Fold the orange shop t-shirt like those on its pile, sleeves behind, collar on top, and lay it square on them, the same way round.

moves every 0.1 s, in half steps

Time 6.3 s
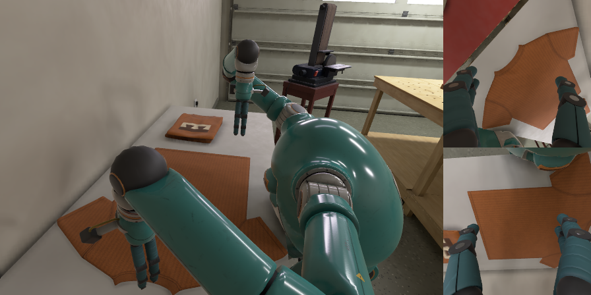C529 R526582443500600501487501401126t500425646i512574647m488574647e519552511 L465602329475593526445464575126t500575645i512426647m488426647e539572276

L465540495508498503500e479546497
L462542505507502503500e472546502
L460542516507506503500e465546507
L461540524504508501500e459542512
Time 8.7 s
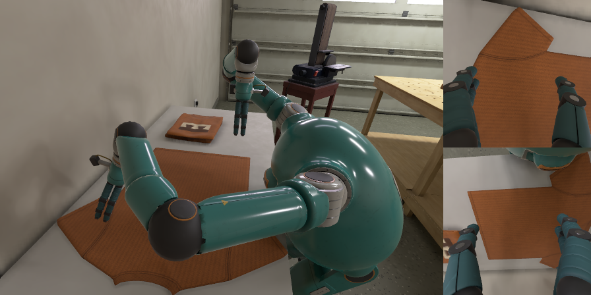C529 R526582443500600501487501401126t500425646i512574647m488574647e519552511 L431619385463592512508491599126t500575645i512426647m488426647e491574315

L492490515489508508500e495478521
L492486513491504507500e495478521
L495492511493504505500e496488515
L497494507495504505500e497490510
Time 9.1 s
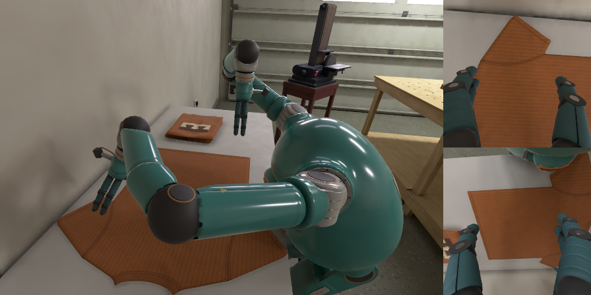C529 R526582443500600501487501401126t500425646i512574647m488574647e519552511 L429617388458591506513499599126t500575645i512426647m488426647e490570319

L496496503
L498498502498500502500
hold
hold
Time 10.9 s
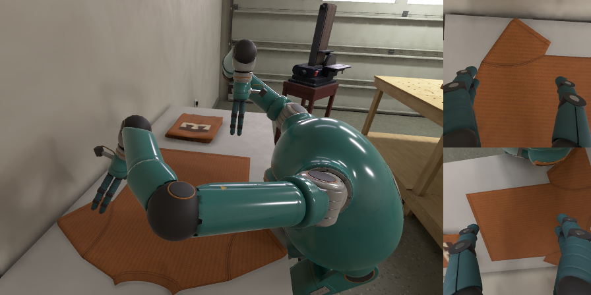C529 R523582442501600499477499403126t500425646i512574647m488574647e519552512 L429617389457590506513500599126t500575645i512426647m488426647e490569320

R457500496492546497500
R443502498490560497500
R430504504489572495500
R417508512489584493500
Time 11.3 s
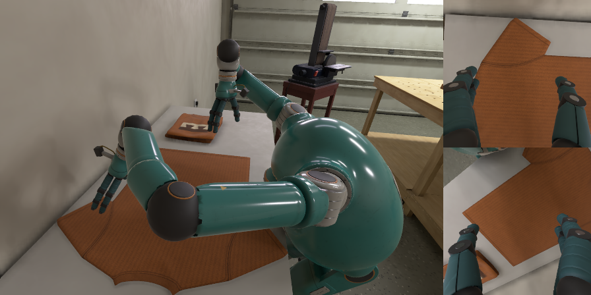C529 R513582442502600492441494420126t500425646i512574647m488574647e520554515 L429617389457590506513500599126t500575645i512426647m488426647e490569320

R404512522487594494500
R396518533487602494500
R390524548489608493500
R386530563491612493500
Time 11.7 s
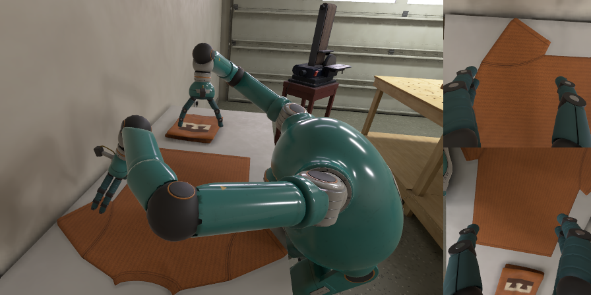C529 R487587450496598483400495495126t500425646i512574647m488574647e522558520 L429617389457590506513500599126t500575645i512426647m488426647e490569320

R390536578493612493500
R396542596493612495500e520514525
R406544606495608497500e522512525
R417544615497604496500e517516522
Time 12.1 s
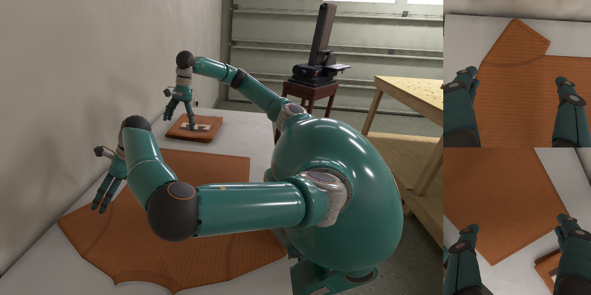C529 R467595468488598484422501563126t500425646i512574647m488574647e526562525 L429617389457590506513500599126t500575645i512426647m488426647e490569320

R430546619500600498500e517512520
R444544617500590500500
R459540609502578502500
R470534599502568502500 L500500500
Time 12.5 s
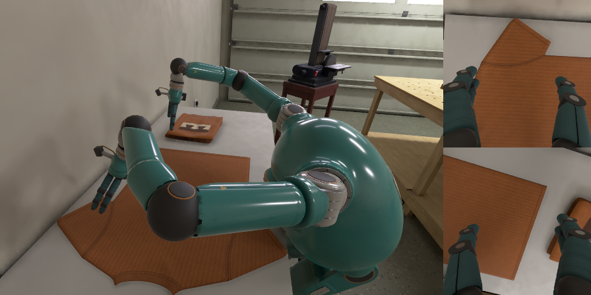C529 R453605496482598496487502599126t500425646i512574647m488574647e529565529 L429617389457590506513500599126t500575645i512426647m488426647e490569320

R479526580503554504500
R488520560503538504500
R495512539502524502500
R497506519502512500500
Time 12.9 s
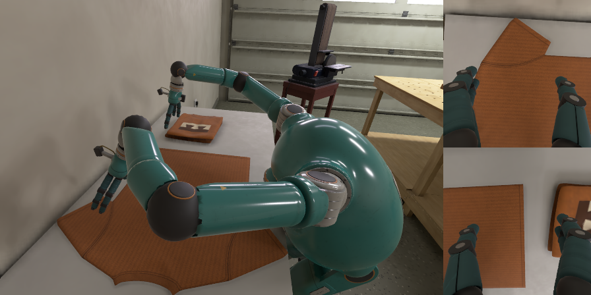C529 R450609508480598502513500599126t500425646i512574647m488574647e531567531 L429616389457590506513500599126t500575645i512426647m488426647e490569320

hold
hold
hold
hold
R498504500t500508500i500492500m500492500 L494504501t500492500i500509500m500509500
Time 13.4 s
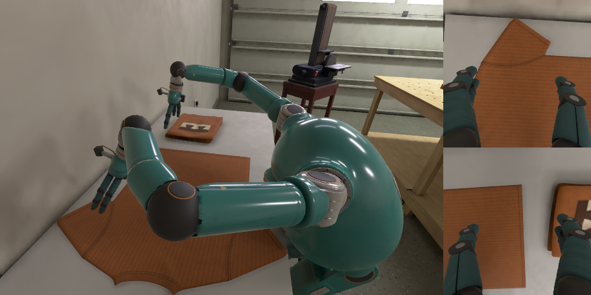C529 R450609508481598503513500599126t500425646i512574647m488574647e531567530 L429616389457590506513500599126t500575645i512426647m488426647e490569320

R494510501t500512500i500488500m500488500 L488508502t500488500i500512500m500512500
R492514501t500511500i500489500m500489500 L486512502t500489500i500511500m500511500
R492514499500500498500t500509499i500490499m500490499 L484512504t500491499i500511499m500511499
R492516499t500507500i500489500m500489500 L482512503t500493500i500511500m500511500
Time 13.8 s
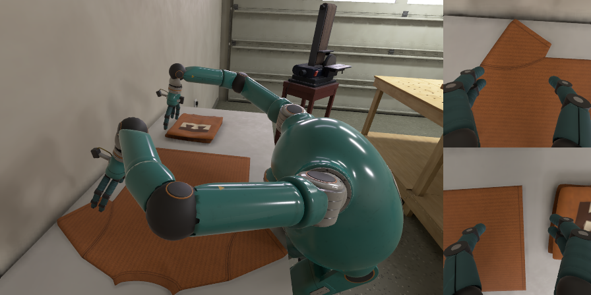C529 R448611508481598503513500599106t500438646i512561647m488561647e529568530 L426619389457590506513500599106t500563646i512439647m488439647e489570322

R490518499500500498500t500506500i500489500m500489500e495500495 L482514503t500494500i500511500m500511500
R488518500t500506500i500488500m500488500 L480514505t500494500i500512500m500512500
R488518500500500498500t500507500i500489500m500489500 L479514505500502498500t500493500i500512500m500512500
R488520502t500507500i500489500m500489500 L476514503t500493500i500512500m500512500
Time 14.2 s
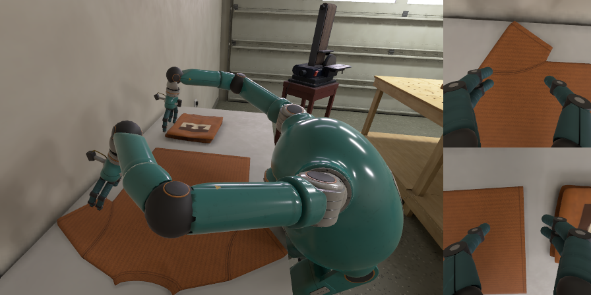C529 R446615508483598502513500599084t500445646i512547647m488547647e527569528 L422622390458590506514500599084t500555646i512453647m488453647e488572324

R488522502500500498500t500508500i500488500m500488500 L477516505t500492500i500512500m500512500
R486522500t500508500i500488500m500488500 L477518505t500491500i500512500m500512500
R486522500500500498500t500509500i500488500m500488500 L474518504t500491500i500512500m500512500
R486524500500500498500t500509500i500495500m500495500 L472520504t500491500i500505500m500505500
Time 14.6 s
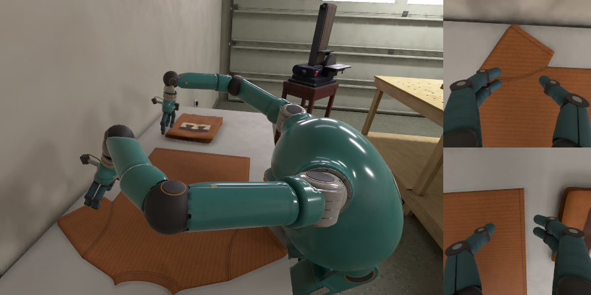C529 R443620508484599502513500599062t500455646i512534647m488534647e524571526 L416625391458591506514500599061t500545646i512467647m488467647e486575328

R486524500500500498500t500509500i500495500m500495500 L473520506t500491500i500505500m500505500
R484524500500500498500t500511500i500496500m500496500 L473518506t500488500
R484526498500500498500t500504500i500499500m500499500 L472518504500500500500t500499500i500501500m500501500
R484526500500500498500t500507498i500492498m500492498 L472520504t500493498i500508498m500508498
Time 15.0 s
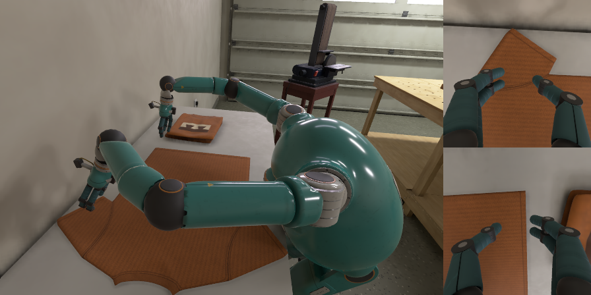C529 R440626508486599502513500599046t500466646i512529647m488529647e521574524 L410630392458591506514500599046t500534646i512471647m488471647e484578333

R486524500500500498500t500504500i500499500m500499500 L473520506t500496500i500501500m500501500
R486524500500500498500t500507499i500495499m500495499 L473520506500500500500t500493499i500504499m500504499
R486524500500500498500t500513497i500492498m500492498 L473518506t500486497i500508498m500508498
R486524500500500498500t500501500i500502500m500502500 L474518504t500499500i500499500m500499500
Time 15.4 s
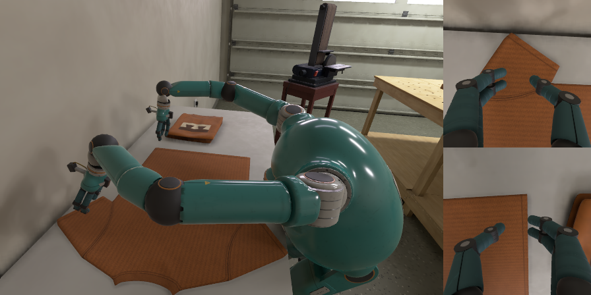C529 R437631508488599501513500599034t500473645i512524646m488524646e517577521 L404634393459591506514500599035t500528645i512476646m488476646e483581339

R486524500500500498500t500498501i500504501m500504501 L475518506500500500500i500496501m500496501
R486522500 L475518506500500498500
R486522500500500498500 L477516505
R488520502 L476516503
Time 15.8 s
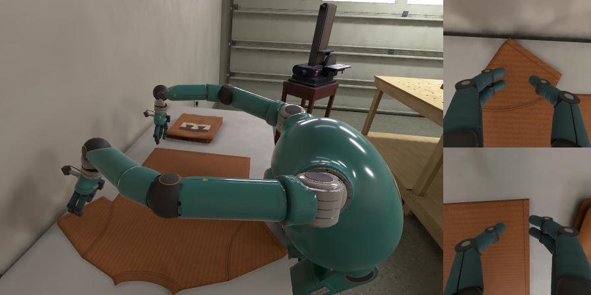C529 R434636508489599501513500599039t500471645i512527647m488527647e514579517 L398638394460591506514500599039t500529645i512473646m488473646e482584346

R488520500502500498500 L476516503
R488518500 L479514505
R490518499500500498500 L480512505
R492516501 L482510505
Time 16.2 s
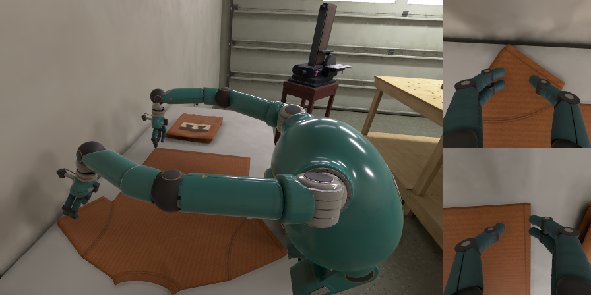C529 R431640508491600501513500599039t500471646i512528647m488528647e511582513 L393641395460591506514500599040t500529645i512472647m488472647e481586353

R492514499 L484510504500500500500
R492512501500500498500 L486510502
R492512501 L488508502
L492506501
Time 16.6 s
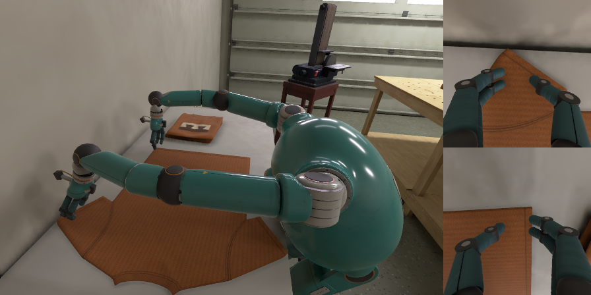C529 R430643508492600501513500599039t500471646i512528647m488528647e509584510 L391643396460591506514500599040t500529645i512472647m488472647e482588361

hold
hold
hold
R497506496 L500504500496500501500
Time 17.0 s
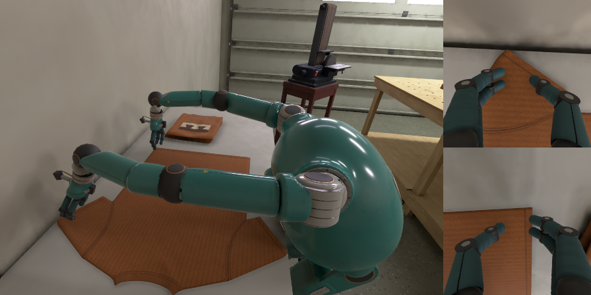C529 R429643508492600501513500599039t500471646i512528647m488528647e509584510 L390644396460591506514500599040t500529645i512472647m488472647e482588362

R495514495502500498500 L498510500490500501500
R495518495 L498514500488500502500
R495516497502500498500 L498514500490500503500
R495516497502500498500 L500514500490500503500
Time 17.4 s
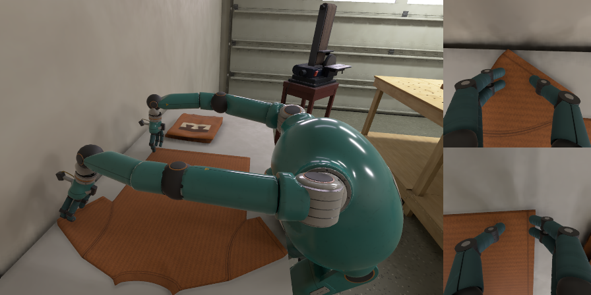C529 R428647507493600502513499599039t500471646i512528647m488528647e507586507 L390646396458591499514507599040t500529645i512472647m488472647e483590366

R495514497501500496500 L500514500490500501500
R496508499502500498500 L498508502494500501500
R498502500 L498502500
hold
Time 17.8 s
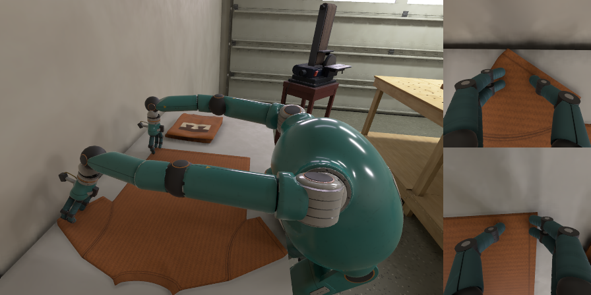C529 R428649507495600503513498599039t500471646i512528647m488528647e505587504 L389648396457590495514512598040t500529645i512472647m488472647e483591370

hold
L500500500
hold
R500502500 L500502500
R500506498 L500506500
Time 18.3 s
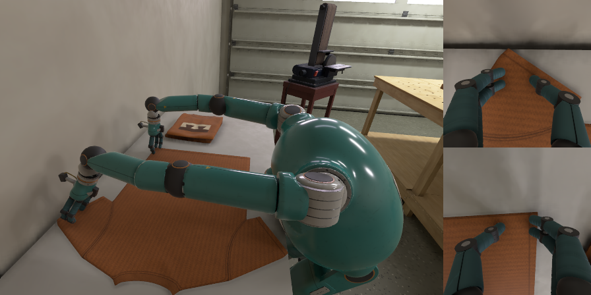C529 R428649507495600503513498599039t500471646i512528647m488528647e505587504 L389648396457590495514512598040t500529645i512472647m488472647e483591370

R500508498 L500508500
R500506500 L500506500
R500506500 L500506500
R500506500 L500508500
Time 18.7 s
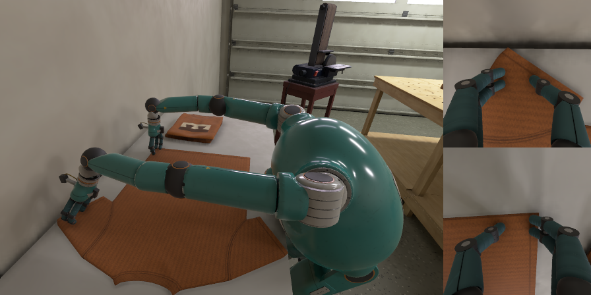C529 R428650507495600503513498599040t500471646i512528647m488528647e505588504 L389649396457590495514512598040t500529645i512472647m488472647e483592370

R500508500
L500508500t500500501
R500508500
L500510500
Lt500501501
L500508498t500502501
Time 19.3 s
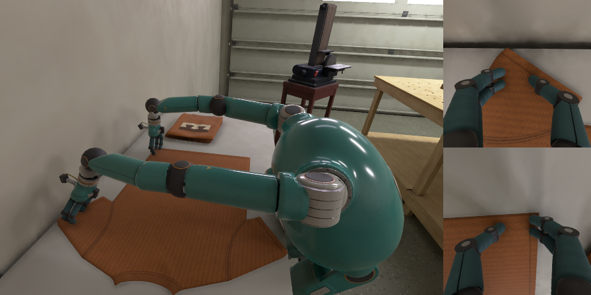C529 R428650507494600503513498599040t500471646i512528647m488528646e505588504 L389650396457590496514511598039t500528645i512472647m488472647e484592371

hold
L500510498
Lt500502501
hold
Lt500503501
Rm500501501
Rt500504500i500496500m500497501 Lt500497500i500504500m500504500
R500508498t500505500i500495500m500495500 L500510498496498501500t500495500i500505500m500505500
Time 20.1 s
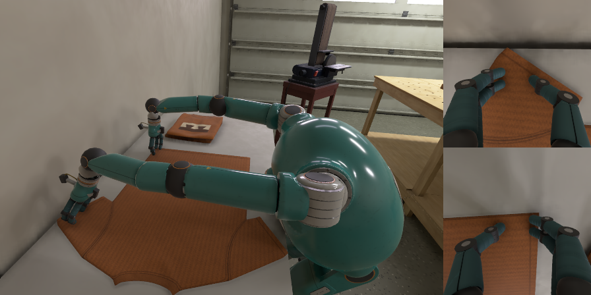C529 R428650506494600503513498599040t500471645i512528647m488528646e505588504 L389649396457590496514511598039t500528645i512472647m488472647e484592371

R499508496i500495500 L502508498
R497508496t500505500i500495500m500495500 L501508496496500499500t500495500i500505500m500505500
R497508494t500505500i500495500m500495500 L501508496494500499500t500495500i500505500m500505500
R499508494t500505500i500495500 Li500505500m500505500
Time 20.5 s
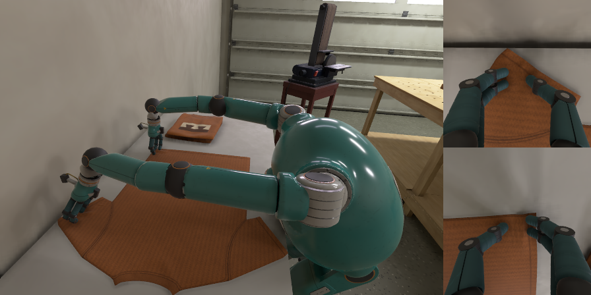C529 R428650506495600503513498599030t500476645i512522647m488524646e505588503 L390650396457590495514512598029t500523645i512478647m488478647e483592370

R499508496t500505500i500495500m500496500 L500510498t500496500i500505500m500505500
R497508496t500505500i500495500m500496500 L500510498496500501500t500496500i500505500m500505500
R497508496t500505500i500495500m500496501 L502508498i500505500m500505500
R497508496t500505500i500495500m500496501 L501508496496500499500t500497501i500505500m500505500
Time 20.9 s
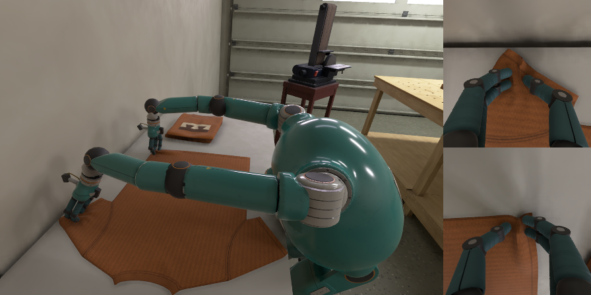C529 R427650505495600503513498599019t500482646i512516647m488520646e505588503 L390650396456590493514515598017t500518645i512484647m488484647e483592370

R499508496t500505500i500495500m500496501 L499508496496500499500t500497501i500505500m500505500
R499508496t500505500i500495500m500495500 L500510500496500499500t500496501i500505500m500505500
R497508496t500506500i500494500m500495500 L502510498496498499500t500496500i500505500m500506500
R497508496t500506500i500494500m500495500 L502510498496498501500t500495500i500505500m500506500
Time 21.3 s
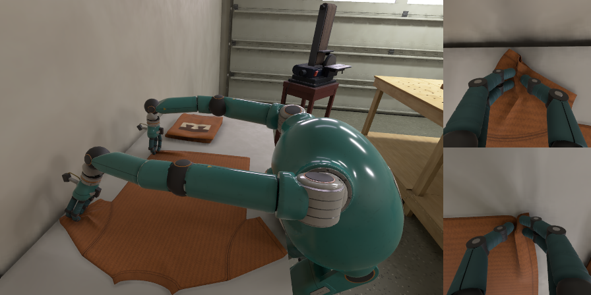C529 R427650504495600503513498599011t500486646i512511647m488516646e505588503 L390650396457590491514517598009t500514645i512489647m488487647e484592373

R499508496t500506500i500494500 L502510498496500501500t500495500i500505500m500506500
R500508498t500506499i500494499m500496500 Lt500495500i500505500m500506500
Rt500506499i500494499m500496500 L500510502t500495500i500505500m500506500
Rt500502499i500493499m500496500 L500510502t500495500i500505500m500507499
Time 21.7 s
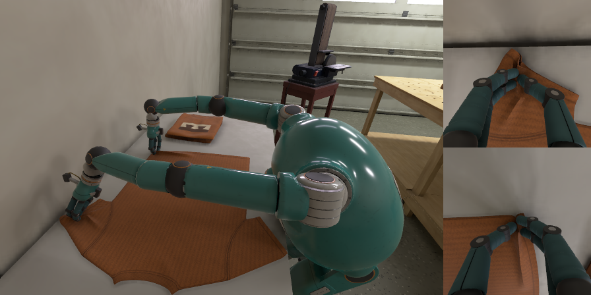C529 R427650503495600503513498599002t500491646i512506647m488512646e505588503 L390649395456589489513519597000t500508645i512495647m488492648e484592371

Rm500495500 Lt500495500i500505500m500507499
Ri500497499m500495500 Lt500495500m500502499
R498508500m500495500 L501510504t500494497i500505497m500507497
Ri500496499m500499500 Lt500484491i500514493m500516493
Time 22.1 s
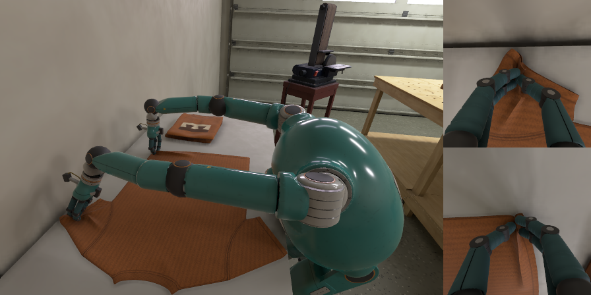C529 R427650503495600503513498599001t500489647i512505648m488510647e505588503 L390649395456589488513519597000t500506646i512497648m488492648e484592371

Rt500513494i500489495m500492496 Lt500475484i500522488m500524488
Rt500523487i500481490m500484492 Lt500473482i500523487m500526486
Rt500530482i500475486m500479489
Ri500476486 Lt500477485m500520489
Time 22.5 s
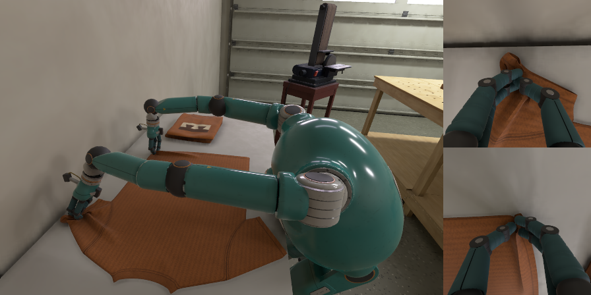C529 R427650503495600503513498599000t500490646i512504647m488508646e505588503 L390650395456589489513519597000t500501644i512501646m488499645e484592371

hold
hold
R500500502498500502500 L500498500502500500500
R501494504497500505500 L502486500504500499500
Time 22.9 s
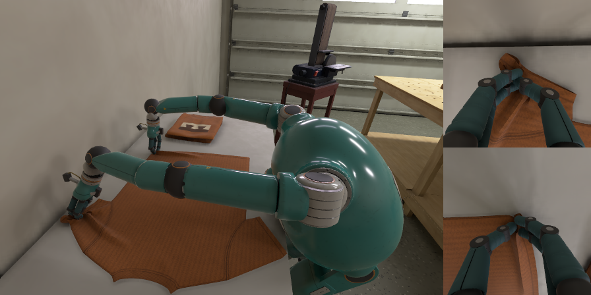C529 R427650503493600502513499599000t500493645i512500646m488508646e505587504 L390649396456589490513518597000t500501644i512501646m488499645e483591370

R503490504497500505500 L502478500506500501500
R504486501499500506500t500523485i500487492 L504472499506500501500t500482489i500516491m500515492
R504484501 L504474497504500501500t500488493i500511494m500510495
R504486501501500504500 L506474499504500501500t500491495i500509495m500508496
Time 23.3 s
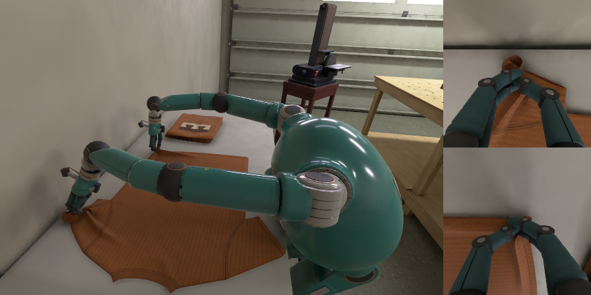C529 R428647504490600502513500599000t500496644i512494642m488508646e508586509 L391644396455589493513515598000t500501644i512501646m488500645e482587363

R504488499501500506500 L508476499506500501500
R504486501 L508474497506500501500
R506486501499500504500 L510474497506500501500
R506486501499500506500 L512476498506502501500
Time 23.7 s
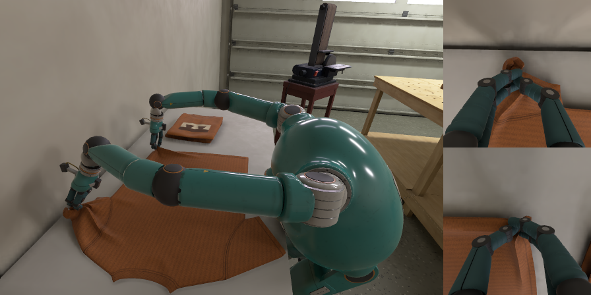C529 R429644504486599502513500599000t500496644i512494642m488508646e511584513 L393637395454589497513510599000t500501644i512500646m488500645e481584355

R506488501 L512476498504502501500
R506488501501500504500 L514476498504500501500
R508488501501500504500 L514478498506500501500
R510488503501500506500 L516478498506500501500
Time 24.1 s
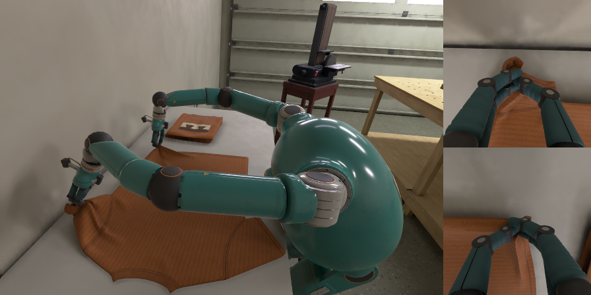C529 R430641504482598502513500599000t500496644i512494642m488508646e514582517 L396632395453588501514506599000t500501644i512500646m488500645e482581348

R510488501 L516478498506500501500
R510488501501500504500 L518478495504500501500
R510488501501500504500 L520478495504500501500
R510488501501500506500 L520478497506500501500
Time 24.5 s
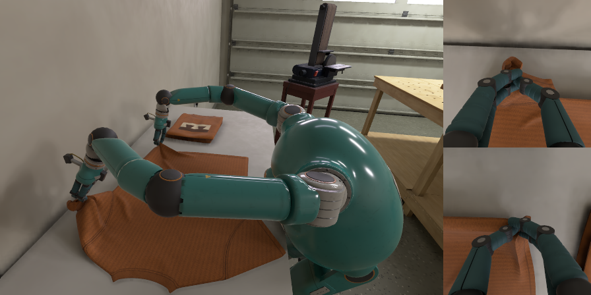C529 R432639504479598503513500599000t500496644i512494642m488508646e517580521 L400628394452588504514503599000t500501644i512500646m488500645e483578341

R510490501 L520480497506500501500
R512490500501500504500 L522482497504500501500
R512490498501500504500 L522482497
R512490498501500504500 L524482497502500502500
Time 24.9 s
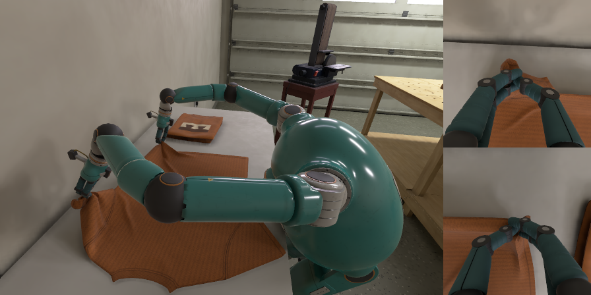C529 R435636504476597503513500599000t500496644i512494642m488508646e521579524 L405623394451587507514500599000t500501644i512500646m488500645e484575335

R514492498501500506500 L524484497
R514492498 L522486497500500502500
R508496501500500502500 L514490498
hold
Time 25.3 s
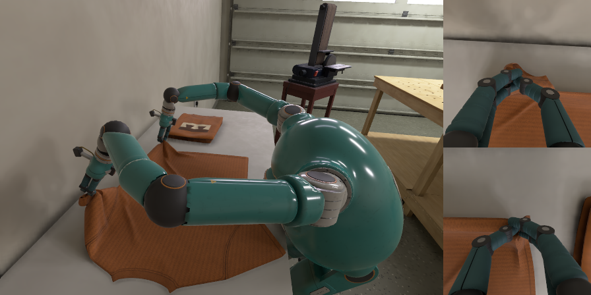C529 R437634504473596504513500599000t500496644i512494642m488508646e524577527 L409620393449586507513500599000t500501644i512500646m488500645e485573331

hold
hold
hold
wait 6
R506494497500500502500 L514492500500500502500
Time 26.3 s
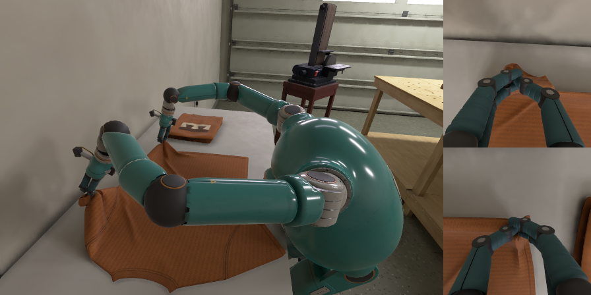C529 R437635504473596504513500599000t500496644i512494642m488508646e524578527 L409620393449586507513500599000t500501644i512500646m488500645e485573331

R511488494501500506500 L526482498
R516486496499500506500 L530480498501500504500
R518492495499500506500 L530486498
R516496496501500506500 L530492498500500502500
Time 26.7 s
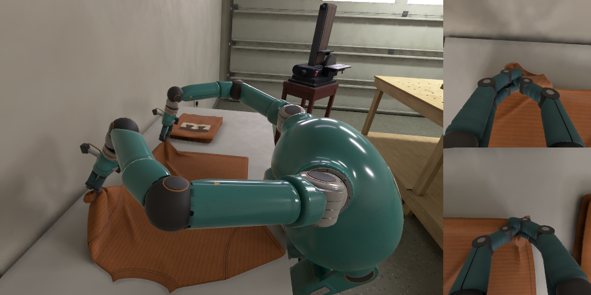C529 R440632503469595504513501599000t500496644i512494642m488508646e527576530 L414617393447585507513500599000t500501644i512500646m488500645e487571326

R516496496501500504500 L530492498500500502500
R516494496501500504500 L532492497
R515496494501500506500 L532492497500500502500
R517496494501500506500 L532496497
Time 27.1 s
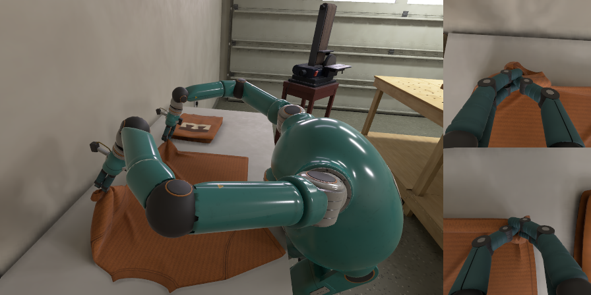C529 R444631502465594505513500599000t500496644i512494642m488508646e531575533 L422615392446584508514500599000t500501644i512500646m488500645e489570322

R518498495501500504500 L532496497500500502500
R518498495501500504500 L532496497500500502500
R518498495501500506500 L532498497500500502500
R516500496 L532500495500500502500
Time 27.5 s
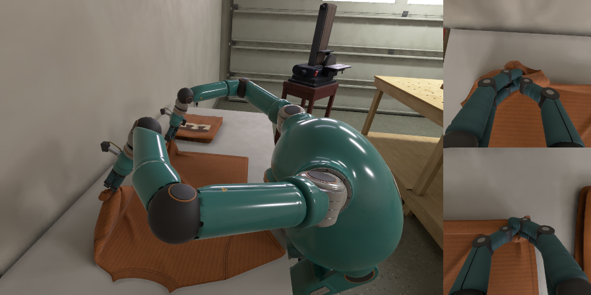C529 R447631501462592505513500599000t500496644i512494642m488508646e535575535 L428614392445583508513500599000t500501644i512500646m488500645e491569318

R518502495499500504500 L534502497500500502500
R517502494501500506500 L532504497500500502500
R518502495501500506500 L532504497500500502500
R518502495501500504500 L532504497500500502500e508494487
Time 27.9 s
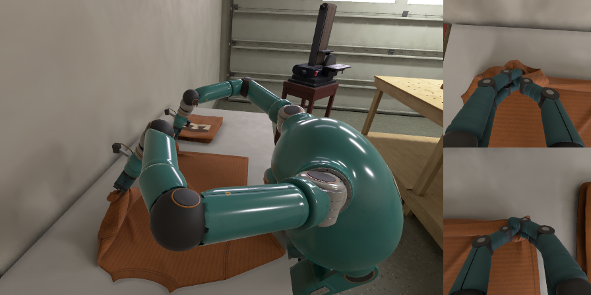C529 R451631500458591506513500599000t500496644i512494642m488508646e538574537 L435614391443582508514500599000t500501644i512500646m488500645e493569315

R516502496501500504500 L532504497500500502500e508492489
R516502496501500506500 L532504497500500502500e508492489
R518504497 L532506495500500502500e507500489
R518502497501500504500 L532504495500500502500e506502487
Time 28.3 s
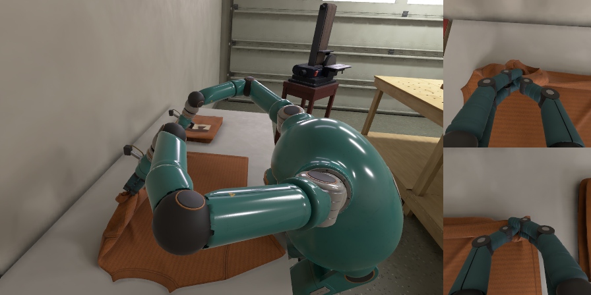C529 R455631499454589506514500599000t500496644i512494642m488508646e542574539 L443615390441580508514500599000t500501644i512500646m488500645e494567312

R518504497501500506500 L534508495500500502500e507500489
R518506497501500506500 L532508495500500502500
R518504497501500504500 L532508495500500502500
R516504498501498504500 L532510495500500502500
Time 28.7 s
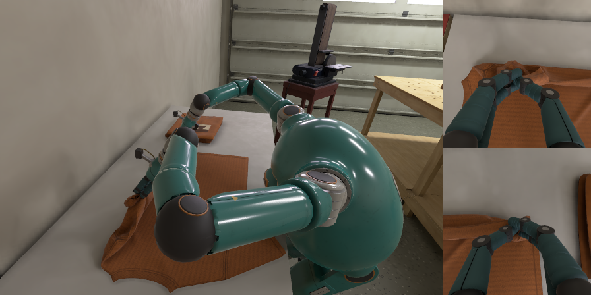C529 R458632498451587507514500599000t500496644i512494642m488508646e545574541 L450617389440579508514500599000t500501644i512500646m488500645e496568310

R516506498501500506500 L530512496500500502500
R516506498501500506500 L530512498501500504500
R514506498501500504500 L528512498
R508504499 L516506498
